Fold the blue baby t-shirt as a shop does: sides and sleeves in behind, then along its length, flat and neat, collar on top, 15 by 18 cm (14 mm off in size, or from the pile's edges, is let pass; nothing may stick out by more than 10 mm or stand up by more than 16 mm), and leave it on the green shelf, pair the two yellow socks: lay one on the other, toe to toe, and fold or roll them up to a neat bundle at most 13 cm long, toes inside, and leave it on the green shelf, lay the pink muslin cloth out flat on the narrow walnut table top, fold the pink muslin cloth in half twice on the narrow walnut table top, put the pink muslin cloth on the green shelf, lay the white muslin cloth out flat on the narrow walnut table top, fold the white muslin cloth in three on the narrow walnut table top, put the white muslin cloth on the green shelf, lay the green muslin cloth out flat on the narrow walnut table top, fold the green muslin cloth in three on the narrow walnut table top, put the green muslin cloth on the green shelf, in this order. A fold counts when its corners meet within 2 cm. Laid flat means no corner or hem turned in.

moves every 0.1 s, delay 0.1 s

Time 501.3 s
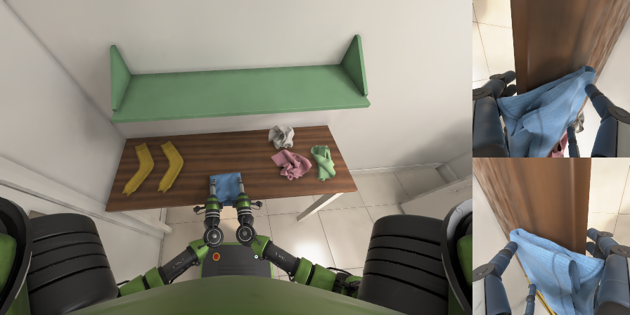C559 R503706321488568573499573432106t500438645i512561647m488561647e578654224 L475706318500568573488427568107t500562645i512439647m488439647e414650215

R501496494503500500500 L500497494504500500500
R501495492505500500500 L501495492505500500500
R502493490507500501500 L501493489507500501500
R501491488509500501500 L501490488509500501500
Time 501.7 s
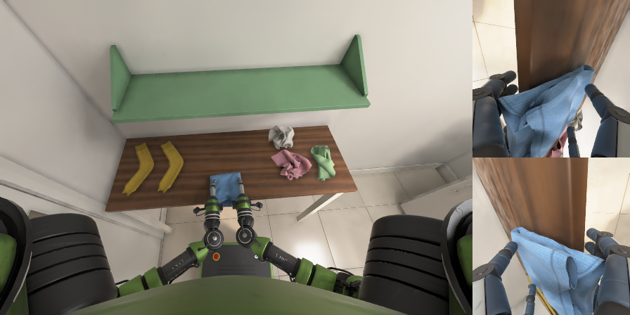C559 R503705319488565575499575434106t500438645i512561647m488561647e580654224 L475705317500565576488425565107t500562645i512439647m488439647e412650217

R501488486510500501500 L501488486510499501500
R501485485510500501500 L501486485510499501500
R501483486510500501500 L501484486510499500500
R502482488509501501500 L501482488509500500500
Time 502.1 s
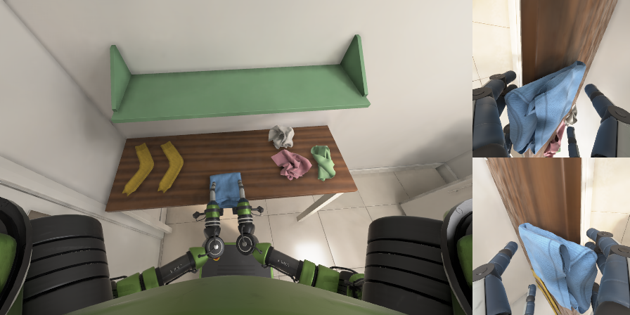C559 R503701315487557581498582442106t500438645i512561647m488561647e584653226 L475701313499557582489418556107t500562645i512439647m488439647e407649221

R501482491508501501500 L501482492508500500500
R501483494507500501500 L501482494507500501500
R500485496506500501500 L500484496506500501500
R501487497505500500500 L500486497505500501500
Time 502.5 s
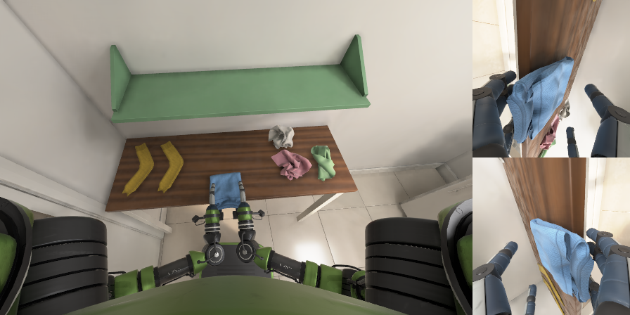C559 R504695312487549586497587450106t500438645i512561647m488561647e586652227 L476695310499549587489413548107t500562645i512439647m488439647e405648224

R500489498504500500500 L500490498504500500500
R500492499503500500500 L500493499
L500496499502500500500
hold
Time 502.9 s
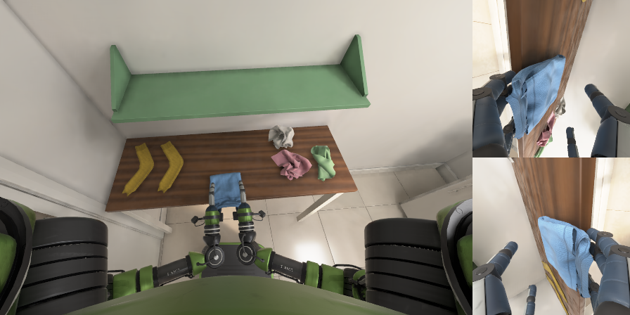C559 R504692312487546588497588453106t500438645i512561647m488561647e586652228 L476692310499546589489412546107t500562645i512439647m488439647e404648225

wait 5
L500500500
hold
hold
R501501499t500505500i500497500m500497500 L500501500t500496500i500504500m500504500
R500502498i500496500m500496500 L501502499t500495500m500505500
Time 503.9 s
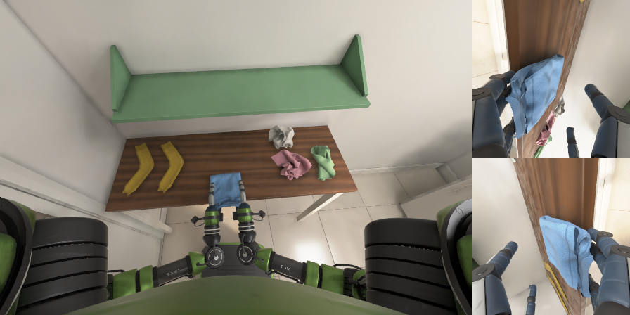C559 R504692312487545588497589454106t500438645i512561647m488561647e586652228 L476692310499545589489411545106t500562645i512439647m488440647e404648225

R500503497t500505500 L501503498t500495500i500504500m500505500
R500503497t500506500i500496500m500496500 L501503497t500495500i500504500m500505500
R500504498t500506500i500496500m500496500 L500504497t500495500i500505500m500505500
R500504498t500506500i500496500m500496500 L500504498t500495500m500505500
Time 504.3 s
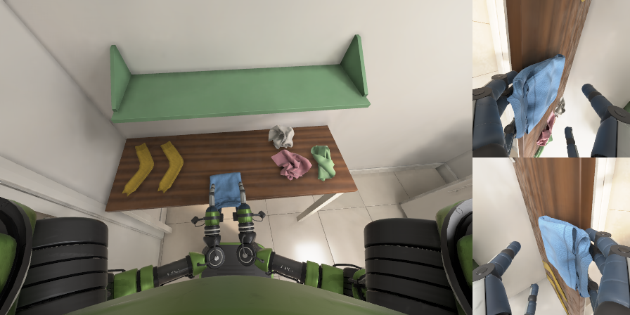C559 R504693311487545588497589454095t500444645i512557647m488557647e586652228 L476693309499545589490411545095t500556645i512444647m488445646e404648225

R500504498t500506500i500496500m500496500 L500504498t500495500i500505500m500505500
R500503497t500506500i500496500m500496500 L501503498t500495500i500505500m500505500
R500503497t500506500i500496500m500496500 L501503497t500495500i500505500m500505500
R500503497t500505500i500495500m500496500 L501503497t500495500i500505500m500505500
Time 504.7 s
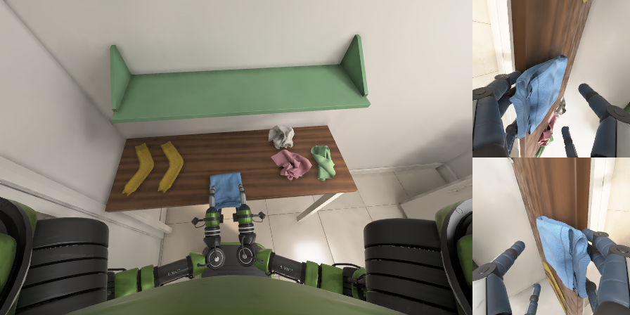C559 R504694311487545588497589454084t500451645i512553647m488552647e586652229 L476694309499545589489411545084t500551645i512449647m488451646e404649226

R500504498t500506500i500495500m500496500 L501504498t500495500i500505500m500505500
R500504498t500505500i500495500m500495500 L501504498t500495500i500505500m500505500
R500504498t500505500i500495500m500495500 L500504498t500495500i500505500m500505500
R500504497t500505500i500495500m500495500 L500503497t500495500i500505500m500505500
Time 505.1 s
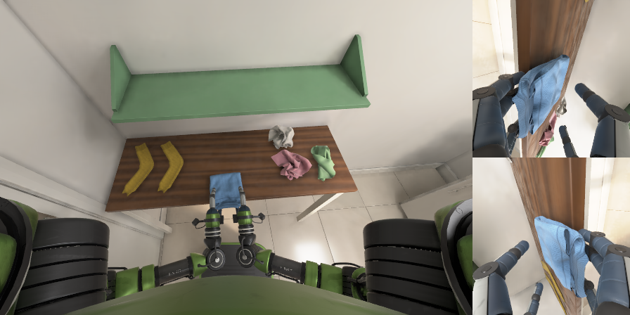C559 R504695310487545588497589454071t500458645i512547647m488547647e586652229 L476695308499545589489411545071t500544645i512455647m488457646e405649227

R500504497t500505500i500495500m500495500 L500503497t500495500i500505500m500505500
R500503497t500505500i500495500m500495500 L501504497t500495500i500505500m500505500
R500503498t500505500i500495500m500495500 L501504498t500495500i500505500m500505500
R500503498t500505500i500495500m500495500 L501504498t500495500i500505500m500505500
